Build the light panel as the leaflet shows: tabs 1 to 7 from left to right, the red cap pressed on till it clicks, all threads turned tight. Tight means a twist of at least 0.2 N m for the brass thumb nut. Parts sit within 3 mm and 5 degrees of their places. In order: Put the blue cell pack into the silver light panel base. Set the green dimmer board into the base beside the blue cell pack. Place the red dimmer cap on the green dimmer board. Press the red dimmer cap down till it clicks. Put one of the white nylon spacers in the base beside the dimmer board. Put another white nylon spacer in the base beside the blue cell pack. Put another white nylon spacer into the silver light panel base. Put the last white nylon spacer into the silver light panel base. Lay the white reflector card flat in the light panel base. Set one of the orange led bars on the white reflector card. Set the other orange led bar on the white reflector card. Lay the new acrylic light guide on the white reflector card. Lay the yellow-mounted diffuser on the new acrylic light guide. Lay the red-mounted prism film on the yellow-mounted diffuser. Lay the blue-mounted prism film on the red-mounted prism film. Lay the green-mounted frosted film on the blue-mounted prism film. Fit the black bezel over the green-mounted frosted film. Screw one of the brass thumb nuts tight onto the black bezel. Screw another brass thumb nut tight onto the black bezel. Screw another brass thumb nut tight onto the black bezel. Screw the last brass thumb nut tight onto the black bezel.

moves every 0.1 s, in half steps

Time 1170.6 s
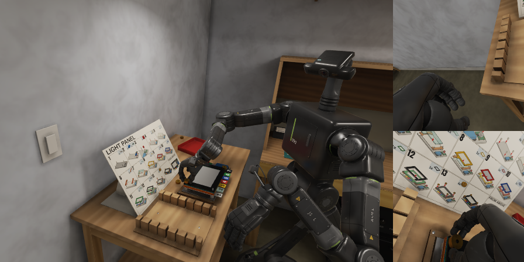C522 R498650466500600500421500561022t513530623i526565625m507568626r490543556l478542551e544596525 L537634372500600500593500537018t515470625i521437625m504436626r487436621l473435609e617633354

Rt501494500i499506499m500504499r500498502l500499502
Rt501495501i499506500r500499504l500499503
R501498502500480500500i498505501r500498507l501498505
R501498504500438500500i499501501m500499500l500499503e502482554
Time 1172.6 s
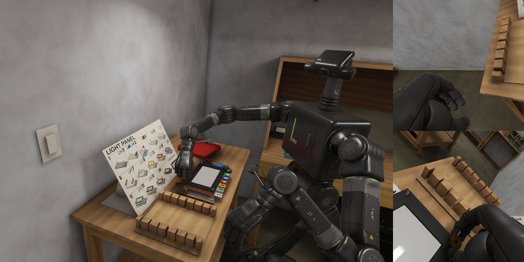C522 R497650467500600501487501401018t515530624i524563625m506562625r490541565l479539559e548593549 L537634372500600500593500537018t515470625i521437625m504436626r487436621l473435609e617633355

R502498501500504500500t502520494i499491497m500491496r500500497l501501497
R502498501500516500500t502519494r500500497l501501497
R504498501500530500500
R504498501500540500500i498492498r500500497l500500498
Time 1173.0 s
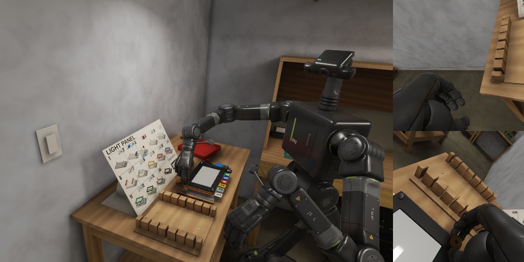C522 R497650467500600501474501403018t514530624i524562625m506563625r490541561l479540555e549592550 L537634372500600500593500537018t515470625i521437625m504436626r487436621l473435609e617633355

R504498501500542500500
R502498501500542500500t504520494m499489496r500501497l500500498
R501498502499540502500t506522492i499492497m499487495l500501498
R501498502499530502500t507525491i498491497m499486494r500501498
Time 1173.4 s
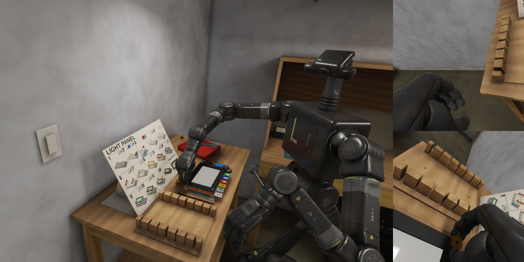C522 R497650467500600501449500414017t512531624i524561625m506564625r490541558l479540552e549590553 L537634372500600500593500537018t515470625i521437625m504436626r487436621l473435609e617633355

R501498502500522500500t508527490i498491496m499485493l500501499
R499498502500516500500m499484493r499501499l500501499
R499498502500516500500e498490499
R499496502500514500500t509526490i498490497
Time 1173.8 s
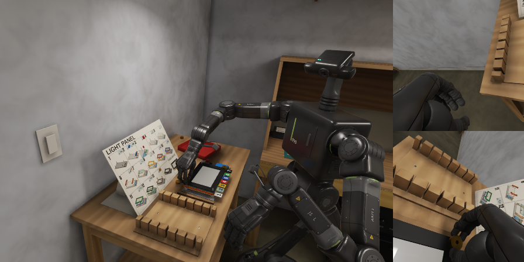C522 R497651467500600501440500420016t512531624i524562624m505562625r490542557l478542551e549589554 L537634372500600500593500537018t515470625i521437625m504436626r487436621l473435609e617633355

R501496502500514500500
R502496501500514500500
R502498501500516500500
R502498501500514500500
